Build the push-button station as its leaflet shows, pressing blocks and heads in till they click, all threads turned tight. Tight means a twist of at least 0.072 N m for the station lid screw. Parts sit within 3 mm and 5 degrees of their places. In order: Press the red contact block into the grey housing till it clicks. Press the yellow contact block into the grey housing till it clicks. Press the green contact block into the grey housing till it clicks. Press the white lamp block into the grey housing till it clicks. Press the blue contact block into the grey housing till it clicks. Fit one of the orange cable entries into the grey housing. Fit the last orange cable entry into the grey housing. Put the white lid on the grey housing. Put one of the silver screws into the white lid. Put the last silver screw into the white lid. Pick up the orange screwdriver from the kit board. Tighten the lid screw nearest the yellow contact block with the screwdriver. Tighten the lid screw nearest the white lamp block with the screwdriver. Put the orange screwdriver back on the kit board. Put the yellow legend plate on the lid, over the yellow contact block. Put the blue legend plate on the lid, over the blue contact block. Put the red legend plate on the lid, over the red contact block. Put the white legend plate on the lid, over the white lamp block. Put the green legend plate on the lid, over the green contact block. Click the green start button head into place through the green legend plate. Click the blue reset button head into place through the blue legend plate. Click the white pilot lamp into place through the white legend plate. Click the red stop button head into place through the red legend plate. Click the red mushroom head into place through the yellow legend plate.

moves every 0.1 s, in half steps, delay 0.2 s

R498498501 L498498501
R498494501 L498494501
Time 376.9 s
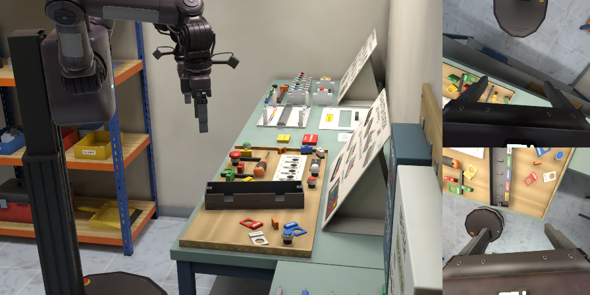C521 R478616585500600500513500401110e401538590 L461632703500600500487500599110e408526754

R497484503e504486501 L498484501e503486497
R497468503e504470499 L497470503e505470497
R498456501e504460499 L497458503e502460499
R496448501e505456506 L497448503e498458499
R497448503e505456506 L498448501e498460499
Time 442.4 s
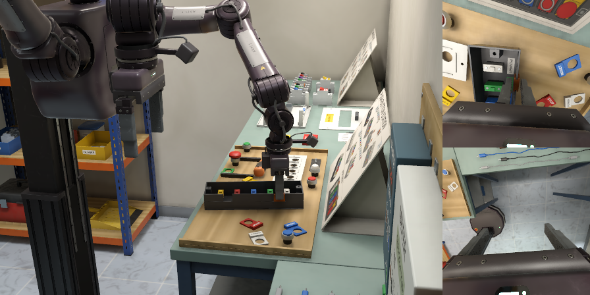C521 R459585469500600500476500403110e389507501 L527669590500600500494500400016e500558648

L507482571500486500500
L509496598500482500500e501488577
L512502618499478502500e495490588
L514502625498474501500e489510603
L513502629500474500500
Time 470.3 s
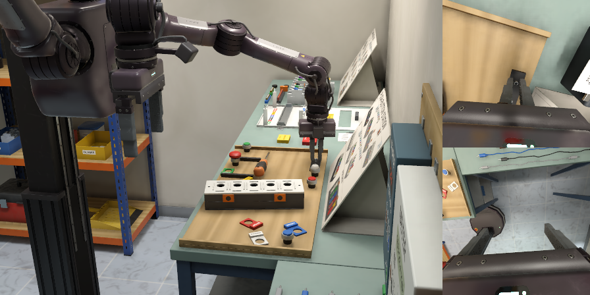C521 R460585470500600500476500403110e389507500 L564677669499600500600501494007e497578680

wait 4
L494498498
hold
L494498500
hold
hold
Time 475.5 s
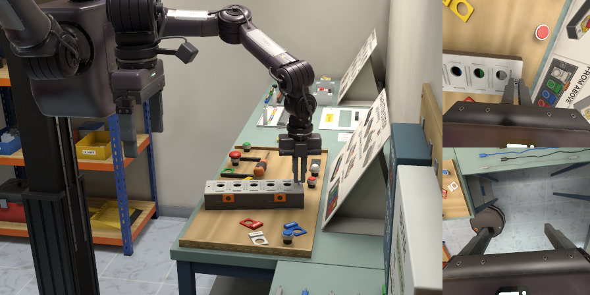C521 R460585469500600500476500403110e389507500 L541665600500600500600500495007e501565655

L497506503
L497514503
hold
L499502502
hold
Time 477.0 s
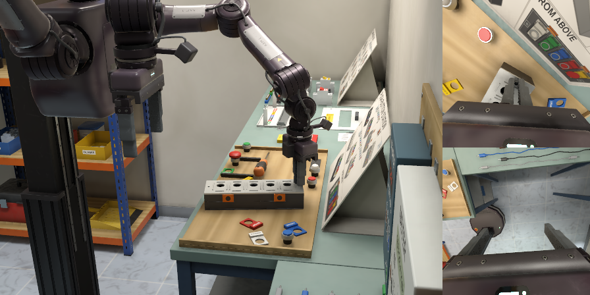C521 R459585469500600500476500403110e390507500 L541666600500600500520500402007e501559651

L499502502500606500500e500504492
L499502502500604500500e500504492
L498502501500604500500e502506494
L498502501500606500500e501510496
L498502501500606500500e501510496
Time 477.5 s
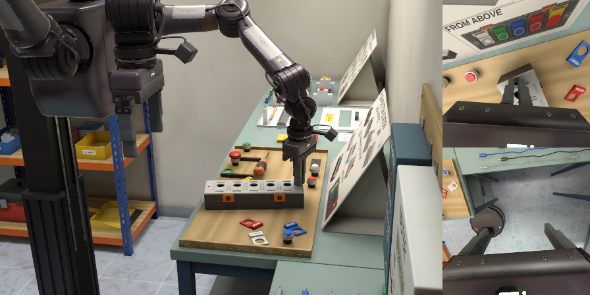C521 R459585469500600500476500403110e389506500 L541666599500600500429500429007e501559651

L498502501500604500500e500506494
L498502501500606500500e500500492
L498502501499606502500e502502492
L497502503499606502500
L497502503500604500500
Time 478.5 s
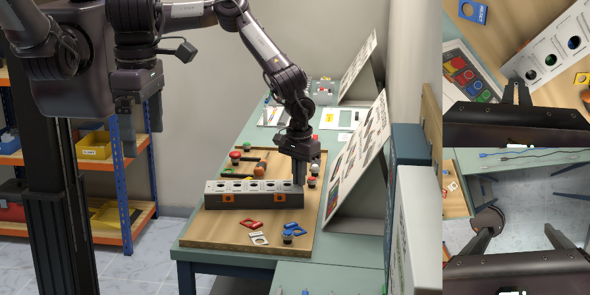C521 R459585469500600500476500403110e389507501 L541666599500600500436500577007e500555649

L498502501500500500510
L498502501500500500508
hold
hold
hold
hold
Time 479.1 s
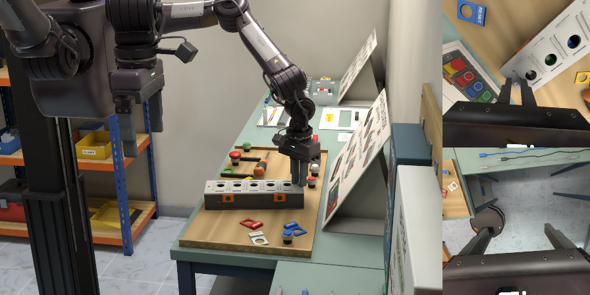C521 R459585469500600500476500403110e389507501 L541667599500600500436500577017e500555648

L498492506
L499478510
L502472513500490500507
L502480515500474500500
L503490520498458499500
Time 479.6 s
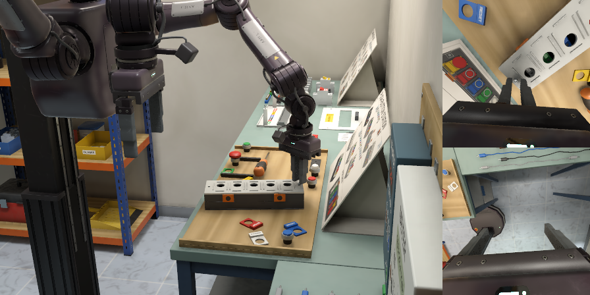C521 R459585469500600500476500403110e389507501 L542663601500600501434500575015e500552650

L506496529500442500500
L511500534500432500500
L512502539500428500500
L511502543500424500500
L511502543500424500500
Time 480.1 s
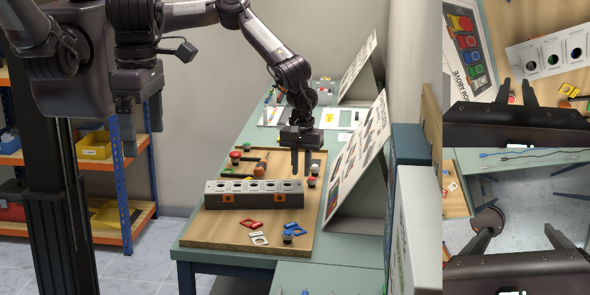C521 R459585469500600500476500403110e389507501 L544662608500600500404500529022e501555658

L511502541500424500500
L511502541500424500500
L511504541500424500500
L511502541501426498500
L509502540501426498500
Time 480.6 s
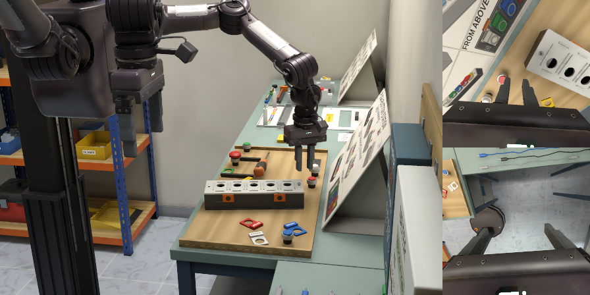C521 R459585469500600500476500403110e389507500 L548664620499600500413499451022e501561667

L511502541500424500500
L511504543500424500500
L511502541498424499500
L511502541498426499500
L511502541500424500500
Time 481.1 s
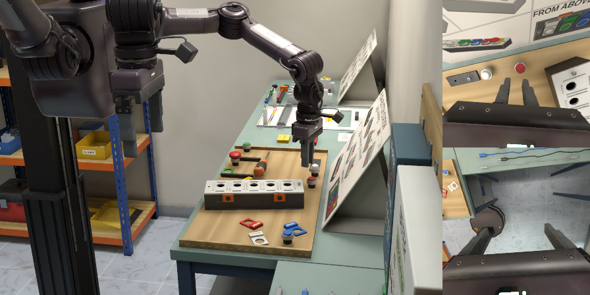C521 R459585469500600500476500403110e389507500 L552664631500600499467499405022e500565674

L509502540502424501500
L511502541501424498500
L511502541500426500500
L511502541500424500500
L510502538500424500500
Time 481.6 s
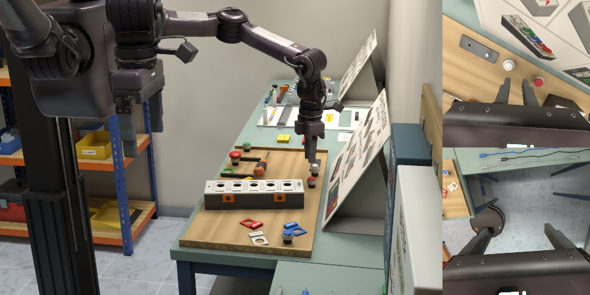C521 R459585469500600500476500403110e389507500 L556665641500600500538500408022e498570680

L511502541500424500500
L511502541500426500500
L511502541501426498500
L509504540501428498500
L508502536500434500500
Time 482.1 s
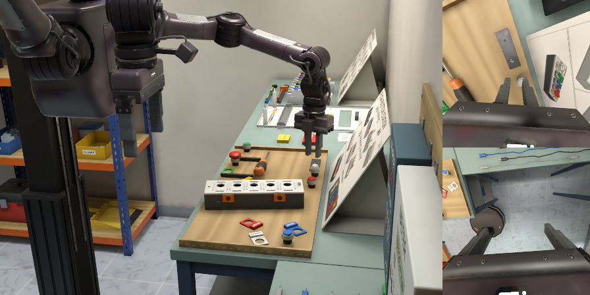C521 R459585469500600500476500403110e389507500 L559666651500600500586500450022e497573683

L505502526500446500500
L502504515500460500500
L501508511500476500500
L500514508500490500500
L498514506500496500500
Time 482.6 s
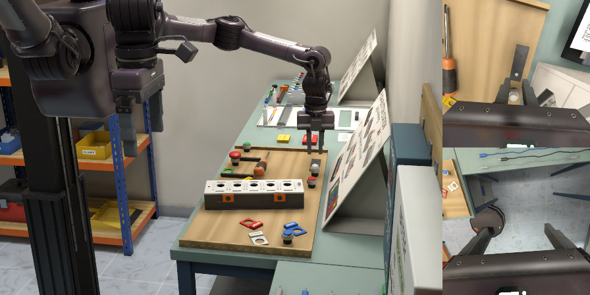C521 R459585470500600500476500403110e389507500 L561668658500600500600500494022e496576684

hold
hold
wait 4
L496498499
hold
hold
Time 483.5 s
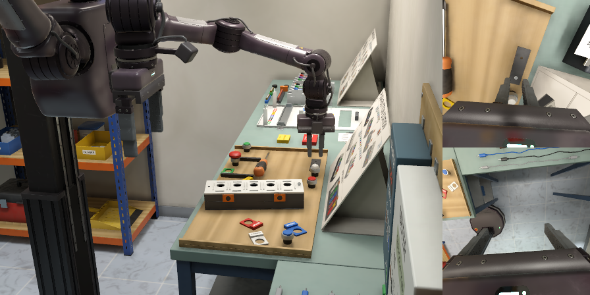C521 R459585470500600500476500403110e389507500 L561670658500600500600500495022e496577683

hold
L498514501
L498528501
L496534501
L496530501
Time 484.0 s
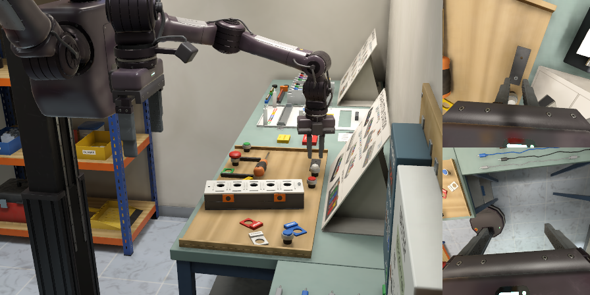C521 R459585470500600500476500403110e389507500 L561673658500600500600500495022e496579682

L496518501
hold
hold
L498498501501502498477
L498498501
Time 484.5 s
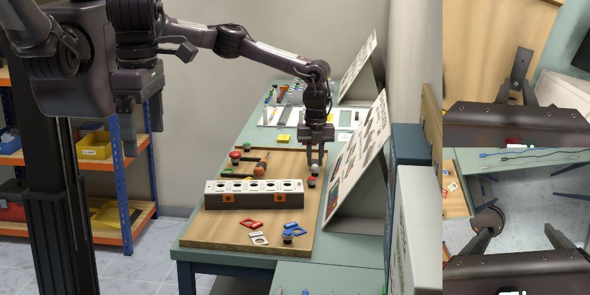C521 R459585470500600500476500403110e389507500 L561677658500600500600500495022e496581680

L498498501500500500500
hold
hold
L496498501
hold
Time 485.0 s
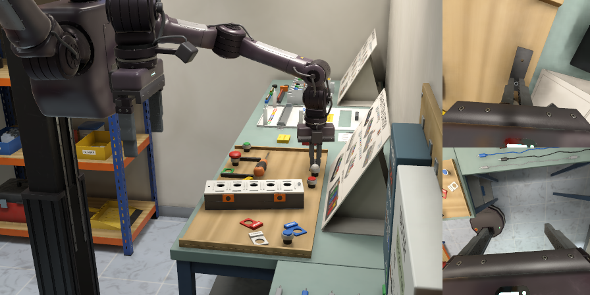C521 R459585469500600500476500403110e389507500 L561677657500600500600500494007e496581680

hold
L497480503e502486499
L496460501e502476509
L494442500e499468516
L485436494e498466520
L462448479e496462528
L436472461e488462534
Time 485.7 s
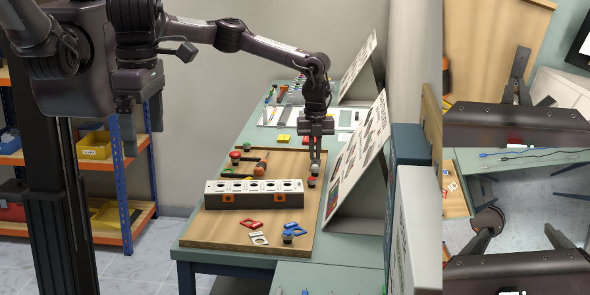C521 R459585470500600500476500403110e389507500 L560666657501600500600499494007e496574686

L412486444e486470533
L393490432
L386490428
L386490426e496494507
L386488426e508488488
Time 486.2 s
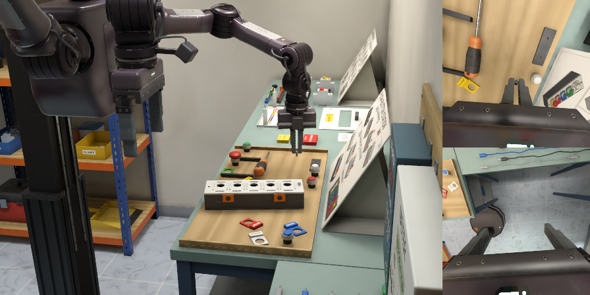C521 R459585470500600500476500403110e389507500 L539661643501600500600499494007e492568695

L386488426e512484479
L386490426e518484466
L386488426e526474447
L386488426e527482435
Re506500502 L389490429e526480424
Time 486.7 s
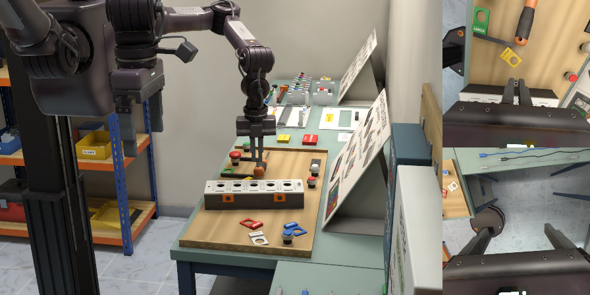C521 R459585469500600500476500403110e390506500 L505658620501600500600499494007e496563688

L403490439e521484427
L420492452e515494434
L445500466
L468510480
L483522493
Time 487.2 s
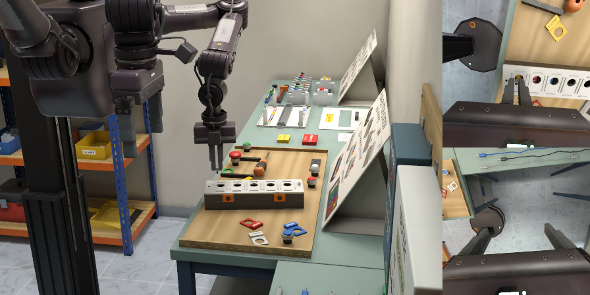C521 R459585469500600500476500403110e390506500 L481657605500600501600500494007e501560670

L494528500
L498518501498500499500
L498506501
hold
hold
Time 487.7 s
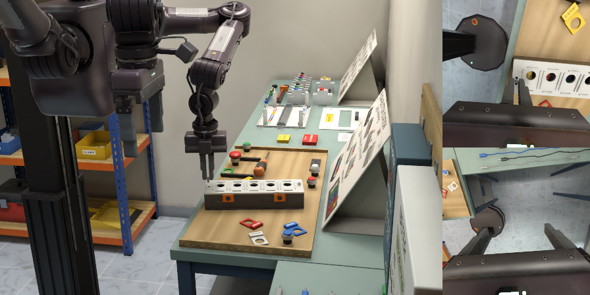C521 R460585469500600500476500403110e390506500 L479661603500600500600500494007e501564668

L499498502
hold
L501498502
L501500502
L501500502
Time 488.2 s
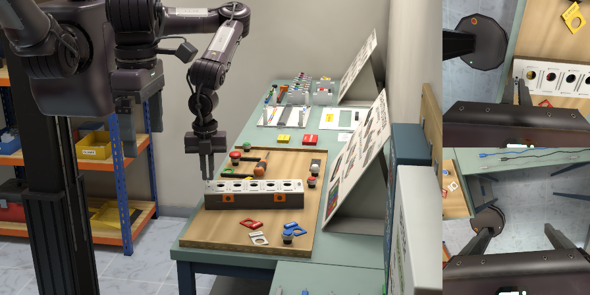C521 R459585469500600500476500403110e390506500 L479661603500600500600500494007e501564668

hold
hold
L497504503
L496510505
L497514503
L497514503
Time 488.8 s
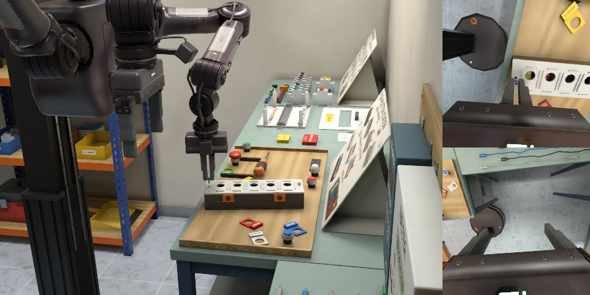C521 R459585469500600500476500403110e390506500 L479662603500600500600500494007e501565668

hold
hold
hold
L499506502
L499514502
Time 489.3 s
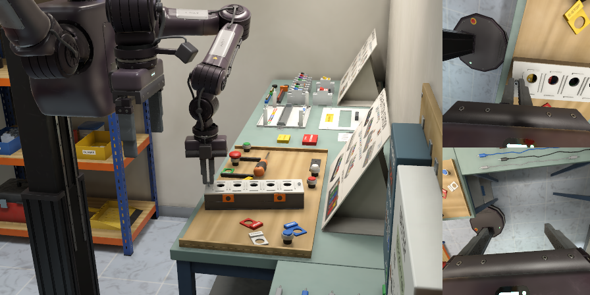C521 R459585469500600500476500403110e390506500 L479665604500600500600500494007e501566668

hold
hold
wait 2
L499502502502546501500
L499502502502594501500e504476485
L499502502500612500500
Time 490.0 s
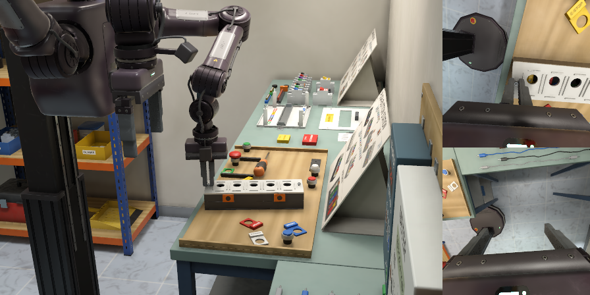C521 R459585469500600500476500403110e390506500 L479666603500600500599500490007e501566667

L499502502500612500500
L499502502500612500500e501476482
L499502502500612500500
L498502501500612500500e500468479
L498502501500614500500
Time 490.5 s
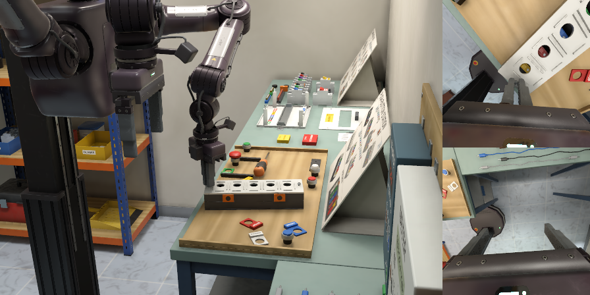C521 R459585469500600500476500403110e390506500 L479666603500600500542500409007e501559663

L498502501500614500500
L498502501500612500500
L497502503500612500500e496470478
L497502503500612500500e498486487
L497502503500612500500
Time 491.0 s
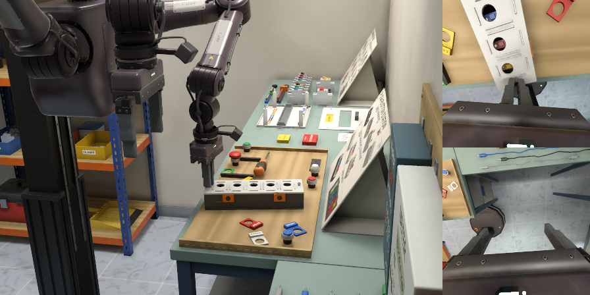C521 R459585469500600500476500403110e390506500 L479666603500600500441500419007e500550657

L497502503500612500500e499504496
L497502503500612500500
L497502503500612500500e501510502
L499502504502612501500
L499502504500610500500e499504496
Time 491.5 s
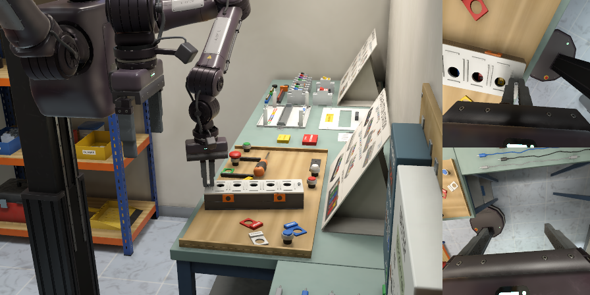C521 R459585469500600500476500403110e390506501 L479666603500600500401500512007e500550657

L499502504500610500500e499500496
L499502504500612500500e501506502
L499502504500612500500
L499502504500604500500
L499502502500564500500
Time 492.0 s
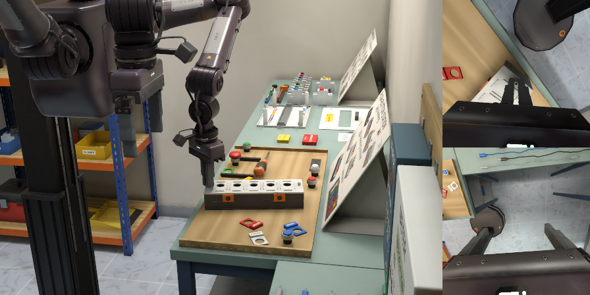C521 R459585469500600500476500403110e390506500 L479666603500600500472500596007e500549656

L499502502500522500500
hold
hold
L499502502500498500510
L499502502500498500508
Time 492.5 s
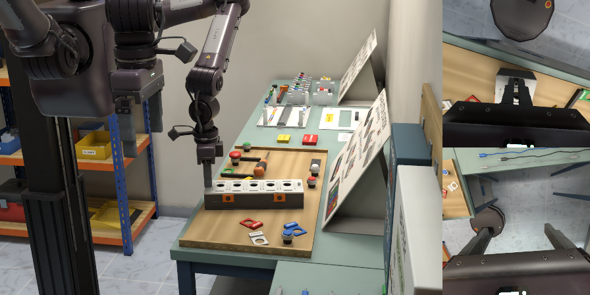C521 R459585469500600500476500403110e390506500 L479666603500600500501500600007e500547655

hold
hold
L499498502
L499486502
L497474503
L497468503
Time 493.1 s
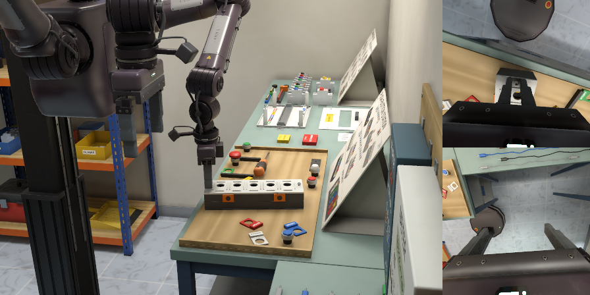C521 R460585469500600500476500403110e390506500 L479666603499600500500500600015e499546655

L498470501
L499482502
hold
hold
hold
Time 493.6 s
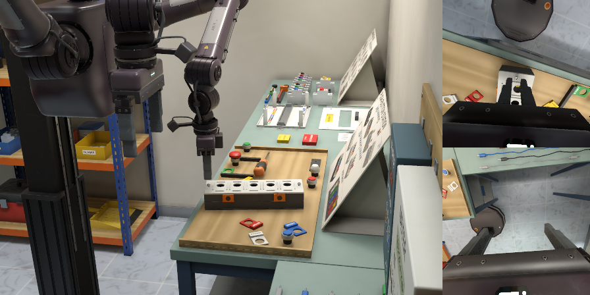C521 R459585469500600500476500403110e390506500 L479660603500600500500500600015e499542657

hold
hold
L497500503
L495500503
hold
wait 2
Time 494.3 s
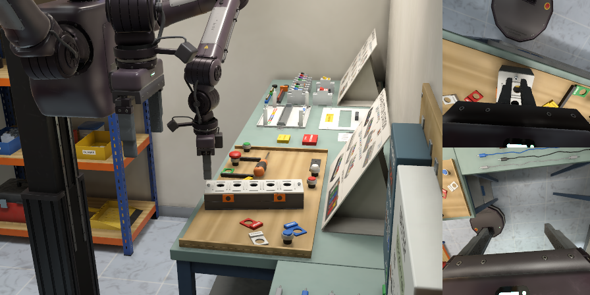C521 R459585469500600500476500403110e390506500 L479660603500600500500500600015e499542657

R497494503 L499494502
R497480503e507484498 L499482502e502488501
R499468504e507470498 L499470504e502474499
R499466504e507466498 L499468504e501470496
R497478503e507478498 L497478503e501480496
Le501496498
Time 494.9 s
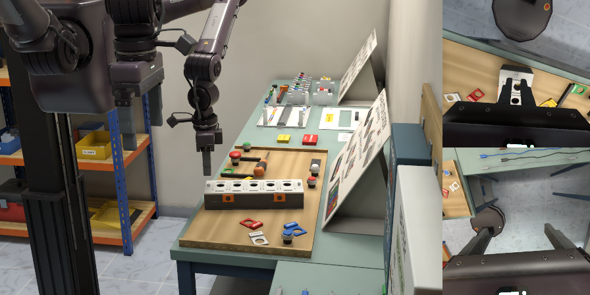C521 R460580469500600500476500403110e390501500 L479656603500600500500500600015e499537657

hold
hold
hold
hold
B500498501
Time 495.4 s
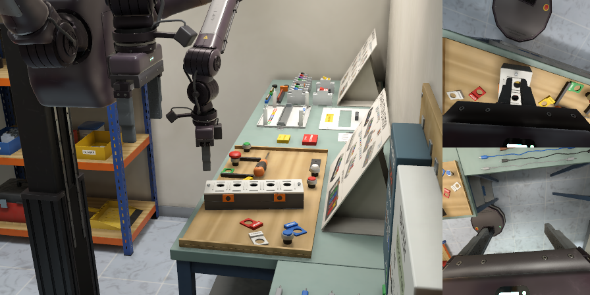C521 R460579469500600500476500403110e390500500 L479654603500600500500500600015e499537657

B500490503
B499479507
B499468510
B499459513
B500452514
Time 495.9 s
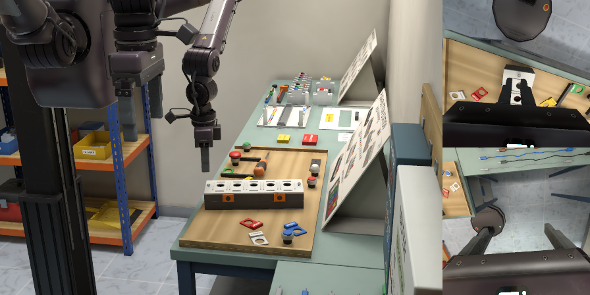C521 R460578464500600500478500402110e390500492 L477654598499600499498501600015e496537651

B500450515
B500452515
B499457514
B499464512
B500473509
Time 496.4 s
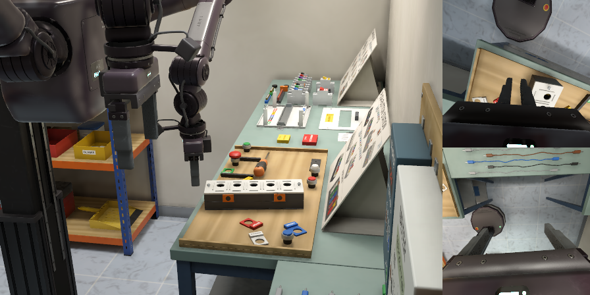C521 R462579440500600501483501401110e390500467 L471654575500600500493500600015e487537631

B500483506
L501500504
hold
hold
hold
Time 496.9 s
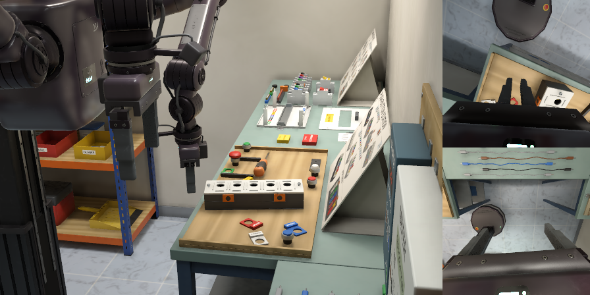C521 R463579434500600500485500401110e391500459 L470654570500600500491500600015e485537626

hold
hold
hold
hold
hold
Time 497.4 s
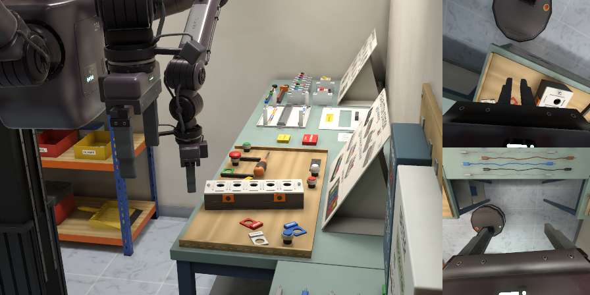C521 R463579434500600500485500401110e391500459 L470654569500600500491500600015e485537625

L507502521500494500530
R497498503 L519504537500484500500
L533506559500474500500
L547508582500466500500
L557512600498458499500e474522611
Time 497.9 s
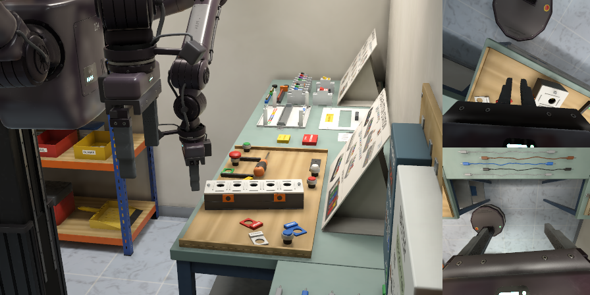C521 R463579434500600500485500401110e391500459 L474655577499600500479500598029e484537633

L564514612499452498500e462546633
L564514618500450500500e449556627
L566514619502450501500e447548599
L564516616502448501500e445540582
L565514614501448498500
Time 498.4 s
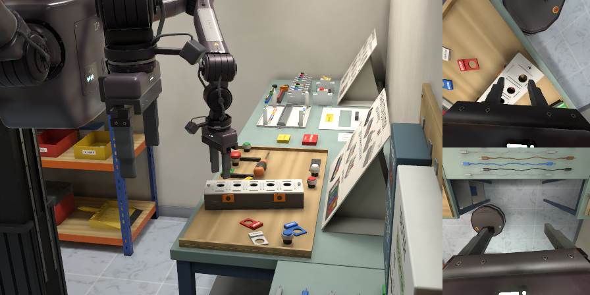C521 R463579435500600500485500401110e391500459 L492659607499600499439500579045e472547665

L565514614501450498500
L565512612501452498500
L561512607500454500500
L554512595500458500500
L542510572502468499500
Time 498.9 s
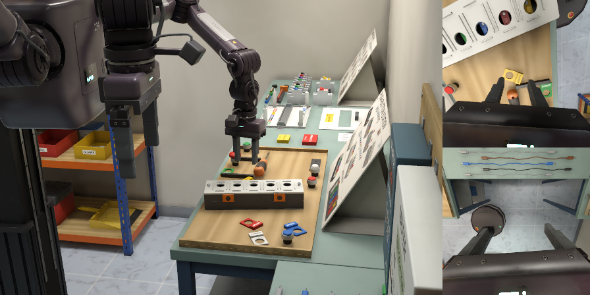C521 R463579435500600500485500401110e391500459 L510663638500600499410500543045e461552677

L527510550502478499500
L513514527501488498500
L505516512
L501510504500498500500
hold
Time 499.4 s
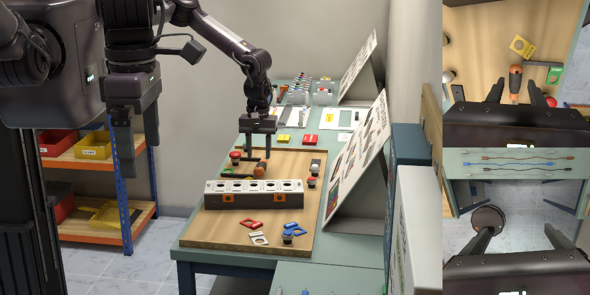C521 R463579435500600500485500401110e391500459 L517667650500600500403500525045e462555677

L498500499
hold
L498498499
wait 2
L499496496
hold
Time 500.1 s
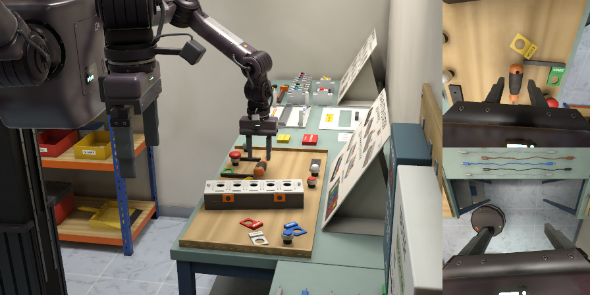C521 R463579435500600500485500401110e391500459 L517667650500600500403500524045e462555677

hold
hold
L498512501
L498526499
L498538499
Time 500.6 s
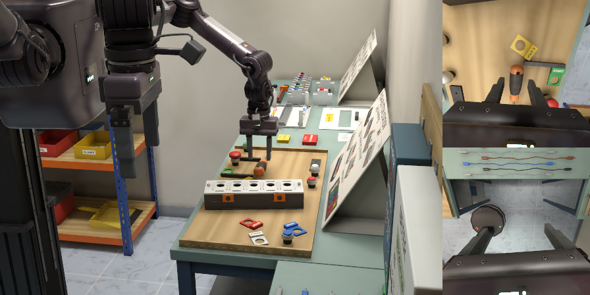C521 R463579435500600500485500401110e391500459 L518668650500600500403500524045e463555677

L498542499
L496538501
L498530501
L498516501501500498500
hold
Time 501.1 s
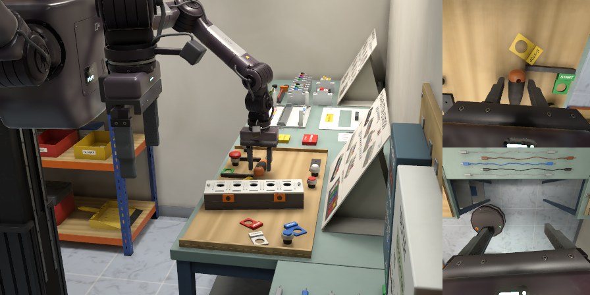C521 R463579435500600500485500401110e391500459 L518678650500600500403500524045e466560673

hold
L498498499500500500460
L498498499500500500460
L500498500500500500460
L500498500500500500460
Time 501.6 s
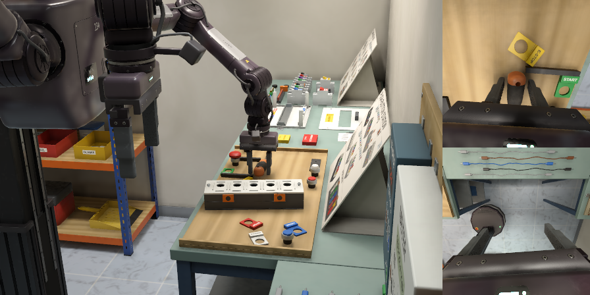C521 R463579435500600500485500401110e391500459 L517679650500600500403500524040e466560673

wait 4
L498498501
hold
hold
L498480501
L498460499
